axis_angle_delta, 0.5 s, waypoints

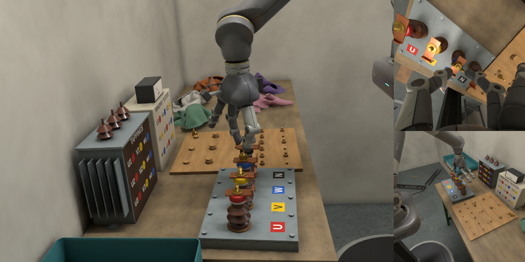R 578 288 175, 0 0 -100, 46 -89 0, 27, tips 0 -27 175, 30 124 157, 0 23 177, -30 125 157. Camera 546 1253 573, 14 -93 -35, -99 -11 -10

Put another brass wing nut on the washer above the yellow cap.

position: 0.3 -7.8 1.6; rotation: -0.01 0.00 1.00 15.5; gripper: 1.1; thumb: 0.0 1.1 -0.2; index: 0.0 -0.2 0.2; middle: 0.0 -1.2 -0.2; ring: 0.0 -0.3 0.2
